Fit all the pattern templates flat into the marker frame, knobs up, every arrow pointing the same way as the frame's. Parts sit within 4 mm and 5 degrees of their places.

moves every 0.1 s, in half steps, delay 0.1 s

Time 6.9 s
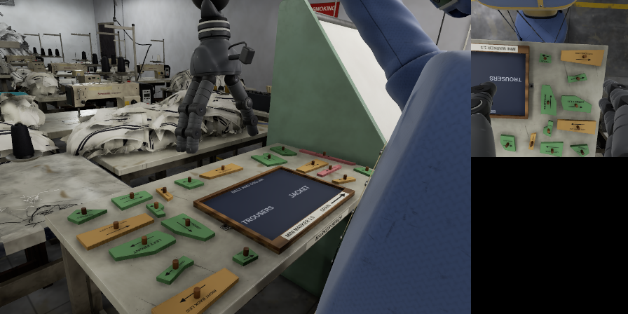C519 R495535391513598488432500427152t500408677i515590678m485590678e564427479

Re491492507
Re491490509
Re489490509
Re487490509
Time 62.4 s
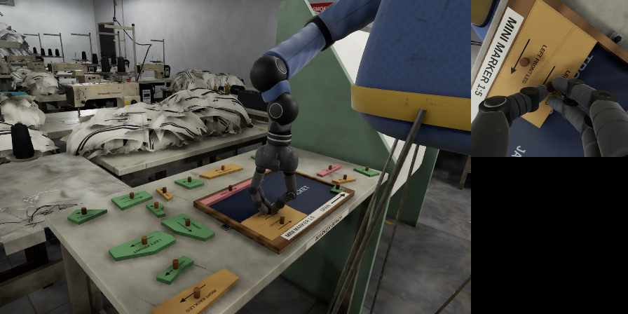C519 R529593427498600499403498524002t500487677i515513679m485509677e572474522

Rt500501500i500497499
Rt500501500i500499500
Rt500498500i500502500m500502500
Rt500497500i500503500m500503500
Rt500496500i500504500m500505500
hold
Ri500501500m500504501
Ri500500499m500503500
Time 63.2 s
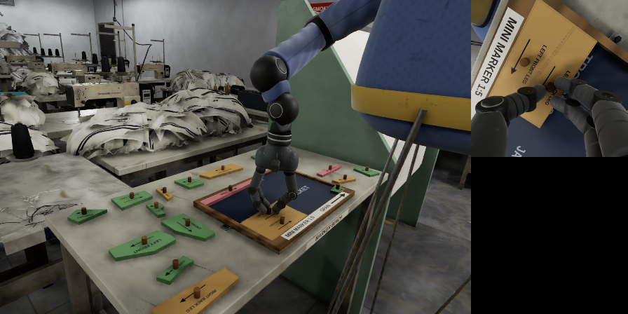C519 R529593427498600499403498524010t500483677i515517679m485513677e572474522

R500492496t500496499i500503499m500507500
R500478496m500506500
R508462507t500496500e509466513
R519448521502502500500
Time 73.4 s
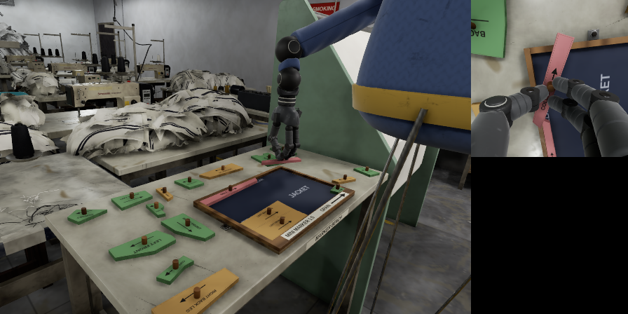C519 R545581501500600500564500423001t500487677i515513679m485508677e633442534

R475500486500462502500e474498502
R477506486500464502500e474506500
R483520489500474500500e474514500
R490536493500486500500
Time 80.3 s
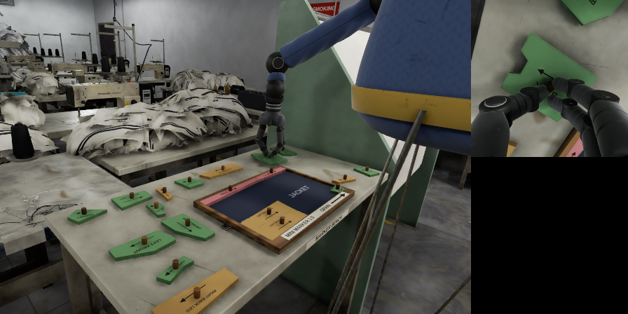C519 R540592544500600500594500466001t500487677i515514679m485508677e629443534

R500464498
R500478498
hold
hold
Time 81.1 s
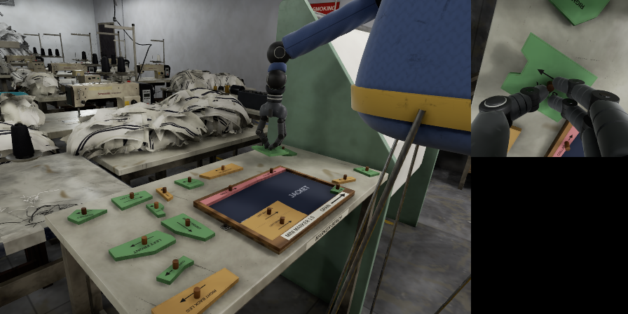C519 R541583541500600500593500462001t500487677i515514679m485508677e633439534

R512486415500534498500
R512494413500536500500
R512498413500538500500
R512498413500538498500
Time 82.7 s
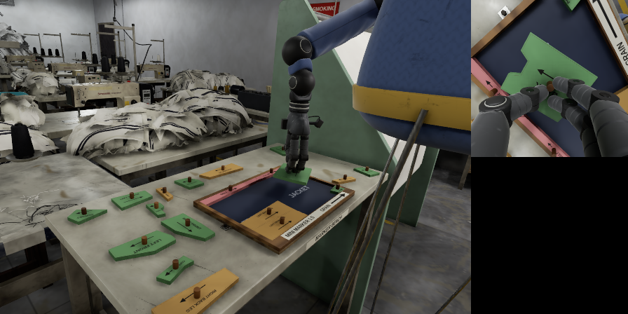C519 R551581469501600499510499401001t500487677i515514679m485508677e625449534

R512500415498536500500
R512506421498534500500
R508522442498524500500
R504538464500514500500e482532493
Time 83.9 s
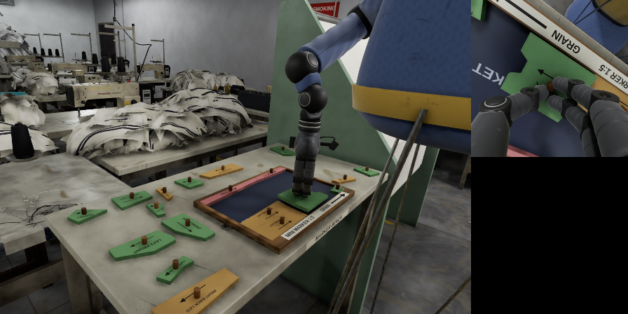C519 R554589447500600497477497403001t500487677i515514679m485508677e611462532

hold
hold
R500502498
R500508498500502498500
R500512498
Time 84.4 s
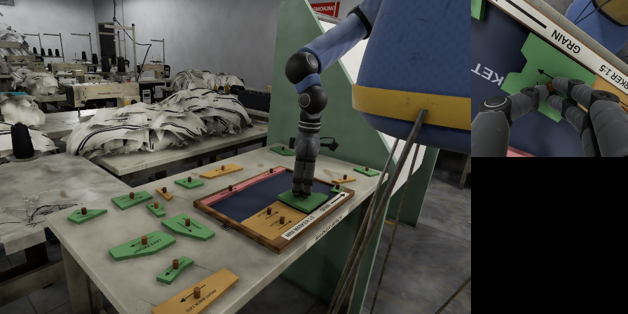C519 R554590447501600497477497403001t500487677i515514679m485508677e611463532

R500510496
R500508494
R501506492
R501504492
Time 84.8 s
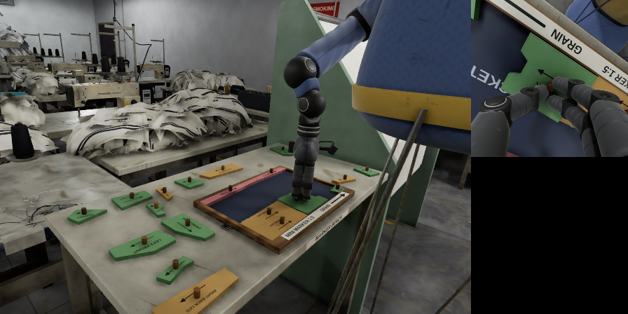C519 R554593447501600497476498403001t500487677i515514679m485508677e610464531

R501502492
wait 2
Rt500504499i500496499
Rt500501500i500499500
Rt500499500i500501500m500501500
R500500496t500498500i500502500m500503500
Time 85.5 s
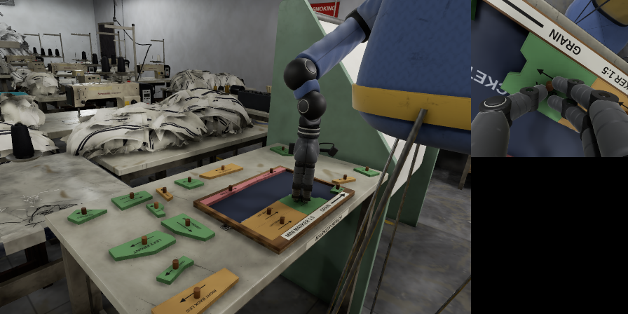C519 R554593446501600497477498403002t500486677i515513679m485508677e609465531

Rt500497499i500504499m500504500
Rt500496500i500505500m500505500
Rt500496500i500503500
hold
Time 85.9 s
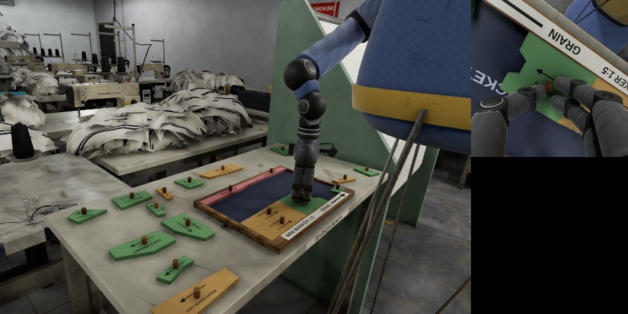C519 R554594446501600497477498403009t500483677i515517678m485512677e609466531

R500496498t500494500i500503500m500506500
R500484496t500493500m500506501
R498470494t500496500m500506501
R487454483500502500500t500500499e480474505
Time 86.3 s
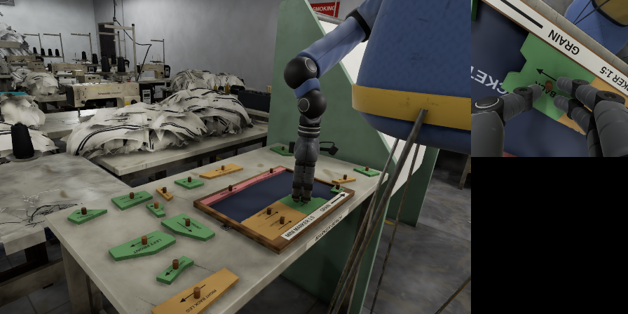C519 R554592446501600497476497403020t500476677i515520678m485518678e609465531

R470446470500504500500t500502500
R447460450502508500500
R430480433502512500500
R421494426502512500500e364516470
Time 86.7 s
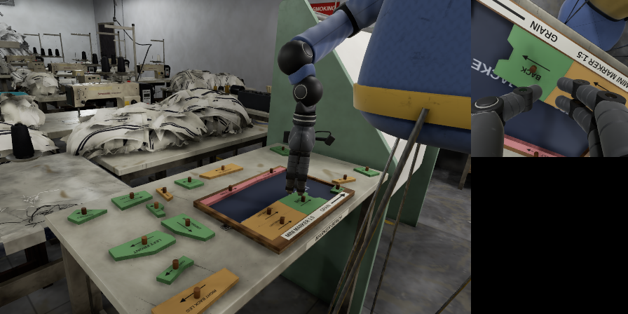C519 R546583438500600497472498404020t500478677i515520678m485520678e597462531

R423498426500512498500
R425498425500512500500
R425496425500514500500
R423496424502514500500e387514448
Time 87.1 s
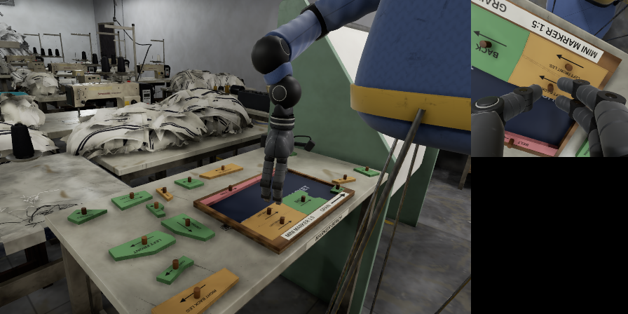C519 R529583423501600498463498407020t500478677i515520678m485520678e567466522

R423498424502512500500e392510444
R423498426500512502500e394488441
R425498429500512502500e394468441
R427496429500512500500e392458432
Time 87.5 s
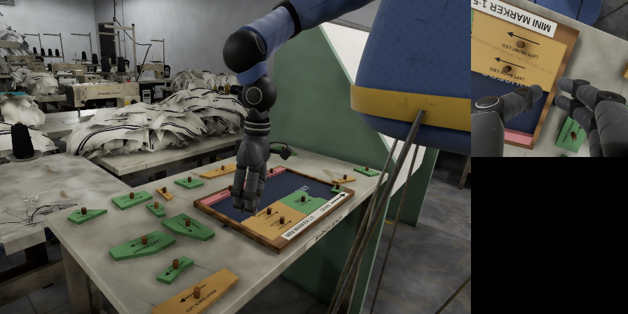C519 R512583408500600498454499411020t500478677i515520678m485520678e541467509

R425498425500512500500e397460427
R423496426500512500500e413474428
R425498427500512500500e421478426
R425498427500512502500e421466422
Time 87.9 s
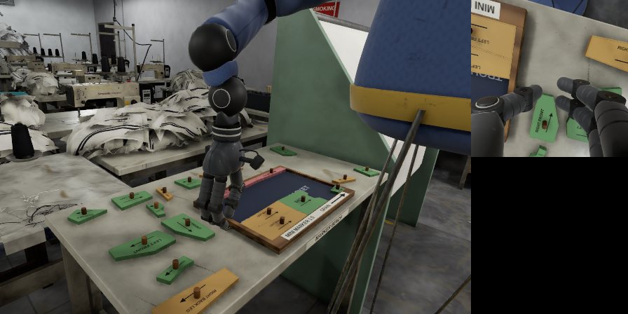C519 R495583392501600499446500416020t500478677i515520678m485520678e517459493

R423498426500512502500e431478423
R425508427500512500500e447508428
R430520433500512500500e458524435
R449522450500510502500
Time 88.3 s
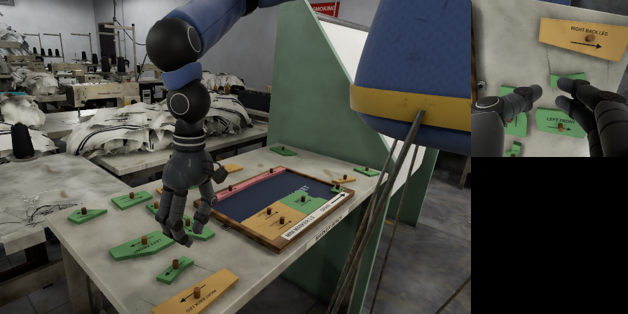C519 R479584377501600500439500421020t500478677i515520678m485520678e502456475

R472518470
R489510487500502502500
hold
hold
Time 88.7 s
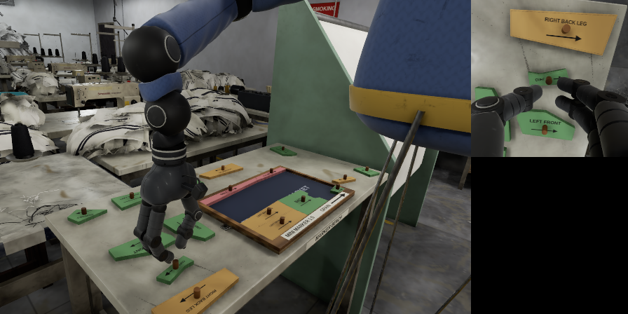C519 R473588372501600500436500423020t500478677i515520678m485520678e497460467

hold
hold
hold
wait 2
R502508500
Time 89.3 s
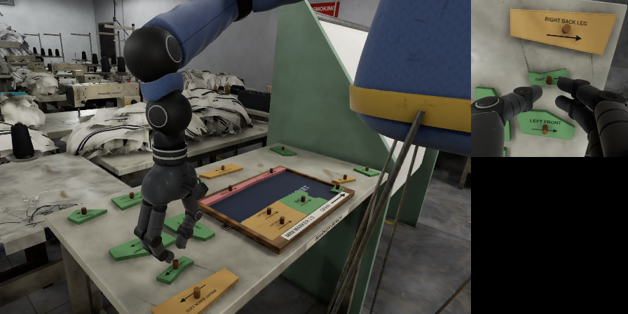C519 R473588372500600499436500423020t500478677i515520678m485520678e497460468

R502518500t500504500i500496500m500497500
R500524498t500503499i500497499m500498499
R500526498t500503500i500497500m500497500
R500522498t500502499i500497499m500498499
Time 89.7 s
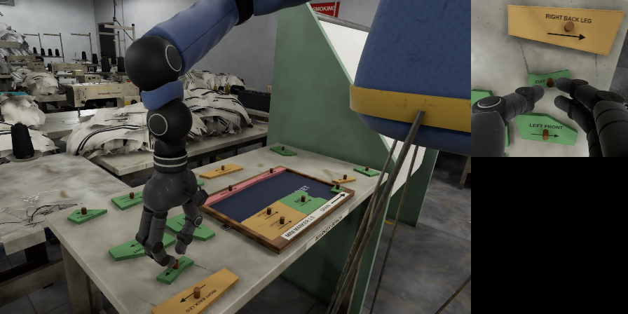C519 R473592372500600500436500423015t500481676i515518678m485518678e498462468

R500516496t500501500i500499500m500499500
Rt500502499i500498499m500499499
Rt500500501i500501500m500500501
Rt500503501i500496501m500497501
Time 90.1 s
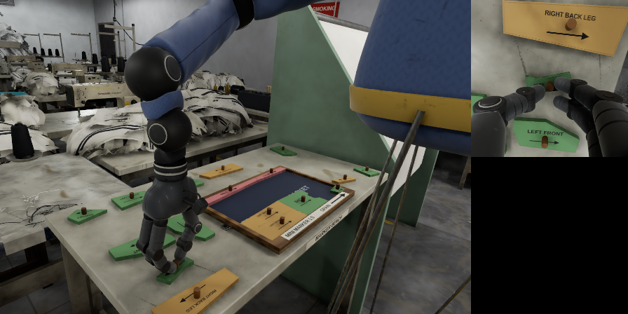C519 R473595372500600500436500423011t500482676i515516678m485517677e498465467

Rt500503501i500496501m500497501
Rt500505500i500495500m500495500
Rt500506500i500494500m500494500
Rt500501500i500499500m500494500
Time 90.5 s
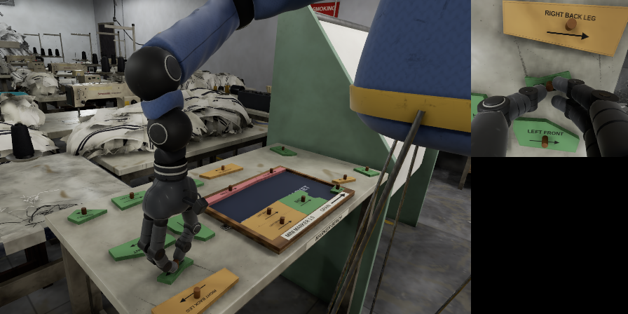C519 R473595372500600500436500423005t500485677i515513679m485513678e498465467

Ri500499499m500494499
Rt500504498i500495498m500499499
Rt500506498i500494498m500499499
Rt500506498
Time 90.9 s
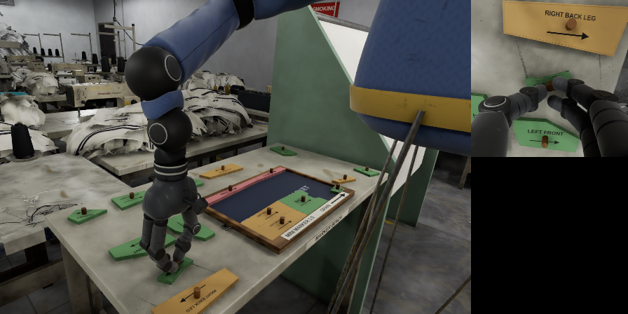C519 R473595372500600500436500423002t500486677i515513679m485508678e498465467

R500494498
R500486498
R502472498
R502462498
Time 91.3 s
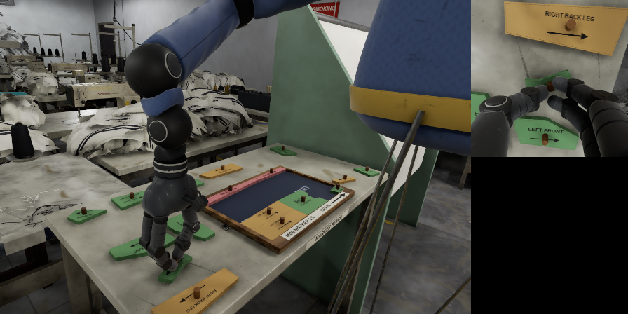C519 R473593372500600500436500423001t500488677i515513679m485508677e498464467

R500460498e494468502
R500466498e494472500
R500480498
R500492498
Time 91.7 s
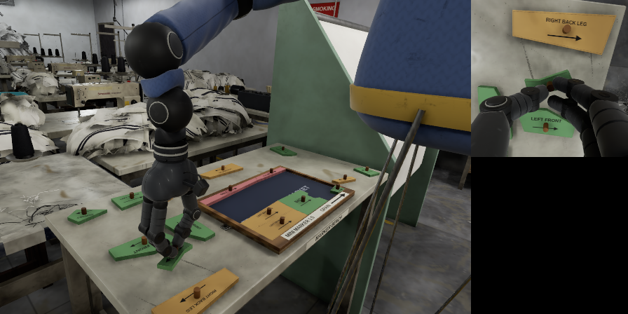C519 R473586372500600500436500423001t500488677i515513679m485508677e497458468

hold
hold
R506486502502496500500
R515474509502490500500
R529472520500478500500
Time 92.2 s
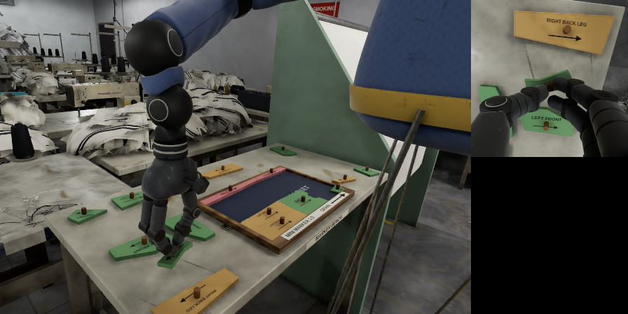C519 R474585373500600500437500423001t500488677i515513679m485508677e497457468

R542480529500468500500
R550488538500464500500
R551496540500462500500e529482546
R551500540500462498500e527480542
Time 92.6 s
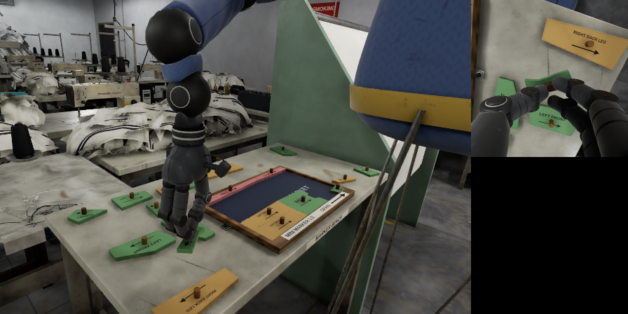C519 R482580379500600500454500411001t500488677i515513679m485508677e501452475

R552498538500462498500
R552498538500462498500
R552498538500462500500
R551500540502462500500
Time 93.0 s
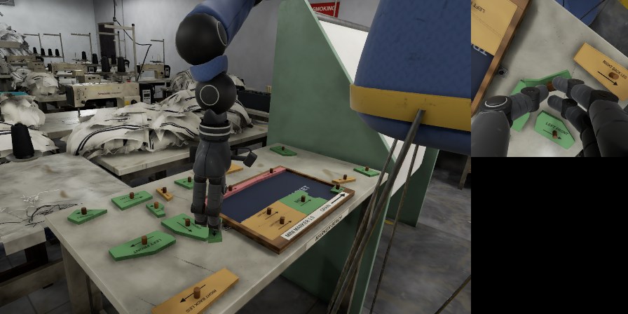C519 R493581388500600500481500402001t500488677i515513679m485508677e507449484

R552500538502462498500
R550498538500462498500e535486539
R552498538500462500500e539482545
R552498538500462500500
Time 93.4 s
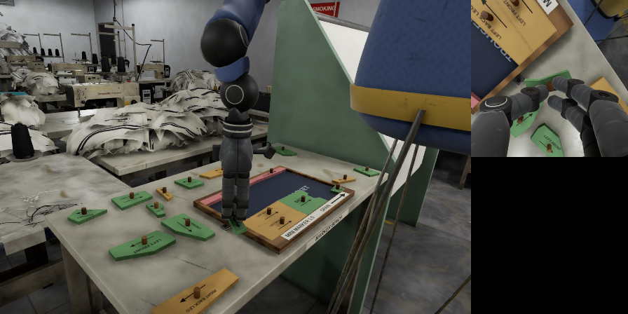C519 R504581397500600500510500401001t500488677i515513679m485508677e514446492

R552498538500462498500
R552498538500462498500
R550498538502462500500
R550498538502462500500e545490539
